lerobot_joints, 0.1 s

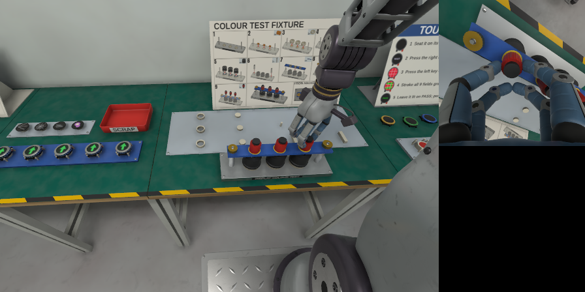R joints 12 13 133 -1 34 -133, 662 -83 122, 0 -1 -100, -53 85 -1, 26, tips 18 -21 146, 18 21 147, -18 8 142, -18 -7 142. Torso joints 384. Base. Head -4 51. Camera 298 185 546, 63 -4 -78, -7 -100 0
{"j1.pos": 12.4, "j2.pos": 13.4, "j3.pos": 132.8, "j4.pos": -0.7, "j5.pos": 33.7, "j6.pos": -133.5, "grip.pos": 21, "thumb_x.pos": 18.2, "thumb_y.pos": -21.0, "thumb_z.pos": 146.5, "index_x.pos": 18.4, "index_y.pos": 21.4, "index_z.pos": 146.7, "middle_x.pos": -18.4, "middle_y.pos": 7.6, "middle_z.pos": 142.3, "ring_x.pos": -18.4, "ring_y.pos": -7.3, "ring_z.pos": 142.3, "t1.pos": 384.1, "forward.pos": 0.0, "left.pos": 0.0, "turn_left.pos": 0.0, "pan.pos": -3.8, "tilt.pos": 50.8}

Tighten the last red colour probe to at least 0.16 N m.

{"j1.pos": 13.5, "j2.pos": 13.9, "j3.pos": 132.0, "j4.pos": -0.7, "j5.pos": 34.2, "j6.pos": -107.2, "grip.pos": 9, "thumb_x.pos": 18.2, "thumb_y.pos": -12.0, "thumb_z.pos": 143.5, "index_x.pos": 18.4, "index_y.pos": 7.4, "index_z.pos": 141.7, "middle_x.pos": -18.4, "middle_y.pos": 7.6, "middle_z.pos": 143.3, "ring_x.pos": -18.4, "ring_y.pos": -7.3, "ring_z.pos": 143.3, "t1.pos": 384.1, "forward.pos": 0.0, "left.pos": 0.0, "turn_left.pos": 0.0, "pan.pos": -3.8, "tilt.pos": 50.8}
